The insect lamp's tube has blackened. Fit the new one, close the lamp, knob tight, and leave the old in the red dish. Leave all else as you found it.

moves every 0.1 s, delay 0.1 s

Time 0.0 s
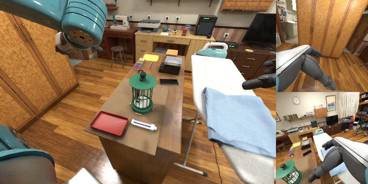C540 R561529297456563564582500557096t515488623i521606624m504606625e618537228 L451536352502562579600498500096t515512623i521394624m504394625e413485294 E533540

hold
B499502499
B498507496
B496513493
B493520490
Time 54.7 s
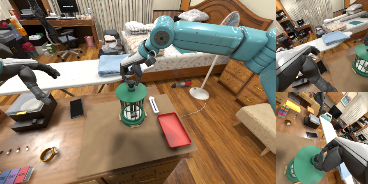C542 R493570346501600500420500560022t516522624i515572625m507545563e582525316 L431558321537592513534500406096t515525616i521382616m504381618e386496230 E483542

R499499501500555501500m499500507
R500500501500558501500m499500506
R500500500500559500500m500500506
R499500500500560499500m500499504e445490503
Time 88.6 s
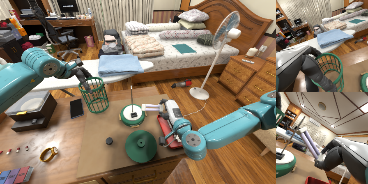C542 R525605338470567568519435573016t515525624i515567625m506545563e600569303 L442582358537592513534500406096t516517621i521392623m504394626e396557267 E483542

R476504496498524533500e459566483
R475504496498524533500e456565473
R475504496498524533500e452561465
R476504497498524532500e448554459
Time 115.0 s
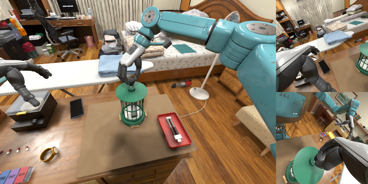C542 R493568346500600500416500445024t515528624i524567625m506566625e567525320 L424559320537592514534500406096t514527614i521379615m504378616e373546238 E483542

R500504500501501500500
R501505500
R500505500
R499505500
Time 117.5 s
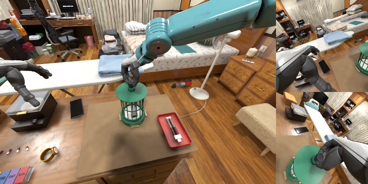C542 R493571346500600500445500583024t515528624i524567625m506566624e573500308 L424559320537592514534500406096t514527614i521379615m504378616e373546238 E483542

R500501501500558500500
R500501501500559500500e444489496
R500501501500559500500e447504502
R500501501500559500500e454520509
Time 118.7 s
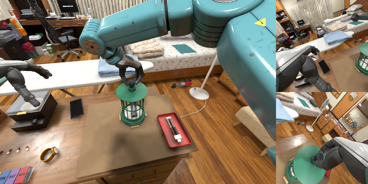C542 R493571346500600501588499547024t516528624i524567625m506565625e536507310 L424559320537592514534500406096t514527614i521379615m504378616e373546238 E483542

hold
R499501499499498500500t500511497i499494499m500496499
R499500499499494500500t500504500i500498500m500498500
R500500500500482501500t500499500i500501500m500501500
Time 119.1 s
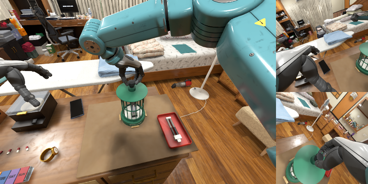C542 R493571346501600500588499548024t516528624i524567625m506566625e537506310 L424559320537592514534500406096t514527614i521379615m504378616e373546238 E483542

R500500500500469501500t500498500
R500501500500457500500t500498500i500501500m500502500
R499501500500449500500t500497500i500502500m500502500e542492502
R499500500500446500500t500497500i500503500m500504500
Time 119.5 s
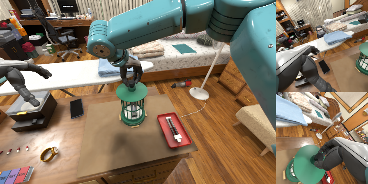C542 R493572346501600500554500584028t517526624i524569625m505568625e550503311 L424559320537592514534500406096t514527614i521379615m504378616e373546238 E483542

R500499500499445501500i500503500e552501501
R500499500499444501500i500501500
R501500500500445500500t500498500i500499500
R501500500500448500500t499498500i500499500m500501500e543519501
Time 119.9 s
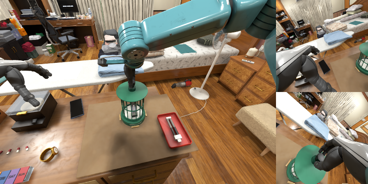C542 R493571346500600500477500597034t517523624i524572625m505571625e572506312 L424558320537592514534500406096t514527614i521379615m504378616e373546238 E483542

R501500501500451500500i500501500m501501500
R500500501500453501500
R500501501499455500500
R500500501500456500500e509535509
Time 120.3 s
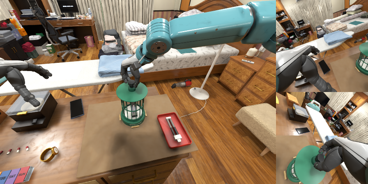C542 R493572346500600500419500559036t516521624i524572625m506572625e583516313 L424559320537592514534500406096t514527614i521379615m504378616e373546238 E483542

R500500501500455500500e500548513
R501501501500452500500
R501501501500449500500
R499501499500447500500
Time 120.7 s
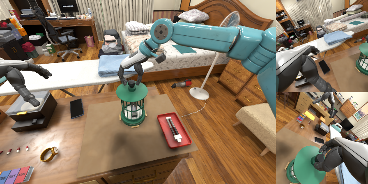C542 R493571346500600500400500496036t516521624i524573625m506572625e578531319 L424559320537592514534500406096t514527614i521379615m504378616e373546238 E483542

R498500499500462501500
R499500499500483501500
hold
R501500500501500499500
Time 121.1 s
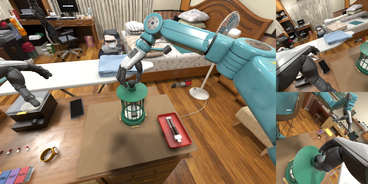C542 R493572346499600499411499454037t516521624i524573625m506572625e571534321 L424559320537592514534500406096t514527614i521379615m504378616e373546238 E483542

hold
Rt499502500i500499500m500499500
R500500500500501500500t499505500i500496500m500495500
R500500501500502500500
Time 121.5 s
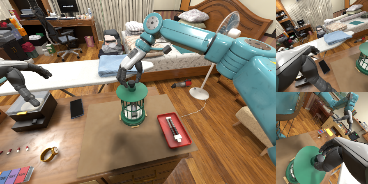C542 R493572346500600500411500455035t515522624i524572625m506572625e570534321 L424559320537592514534500406096t514527614i521379615m504378616e373546238 E483542

R500500502500502500500t500501500i500496500m500495500
R500500502500502500500t500499500i500496500m500495500
R500500502500504500500i500496500m500496500
R500500501500507500500i500496500m500498500
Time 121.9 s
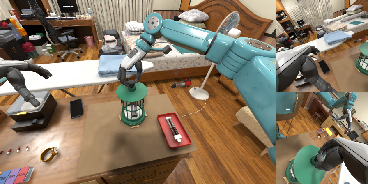C542 R493571347500600500409500458029t515523624i524567625m506566625e571534321 L424559320537592514534500406096t514527614i521379615m504378616e373546238 E483542

R501500500500514500500i500495500m500501500
R501500500500523500500t500506499i499499499m500498499
R501501501501535500500t501512498i499496499m500494498e526487492
R501500501501545500500t501517496i499494498m499491497
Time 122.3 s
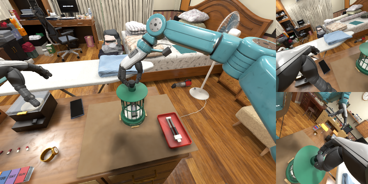C542 R493572347500600500402500482027t515524624i524565625m507566625e579532319 L424559320537592514534500406096t514527614i521379615m504378616e373546238 E483542

R500500500500548500500t502515496i499493498e520473489
R500500500500548501500i499491497m499491497
R500500500500547501500
R500500500500548501500i498492498m500492497e489472495
